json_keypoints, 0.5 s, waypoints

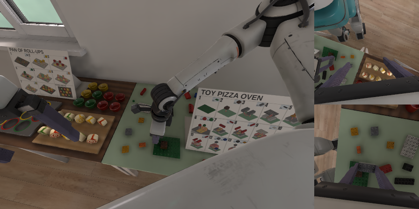R 343 -95 61, 4 7 -100, 88 -48 0, 62. L 315 200 284, 0 0 -100, 0 100 0, 128. Base. Head -20 50. Camera 142 -26 533, 61 -22 -77, -34 -94 0
{"right": {"points": [338.2, -104.2, 180.8, 307.3, -75.5, 61.1, 379.5, -115.2, 61.3]}, "left": {"points": [314.8, 199.9, 403.6, 314.7, 273.8, 283.5, 314.9, 125.8, 283.7]}, "base": [0.0, 0.0, 0.000], "head": [-0.348, 0.872]}

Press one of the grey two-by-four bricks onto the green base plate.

{"right": {"points": [307.3, -96.6, 172.6, 280.8, -71.3, 52.9, 343.7, -103.8, 53.1]}, "left": {"points": [314.9, 199.6, 403.6, 314.8, 273.5, 283.5, 315.1, 125.5, 283.6]}, "base": [-0.2, 0.0, 0.000], "head": [-0.347, 0.871]}
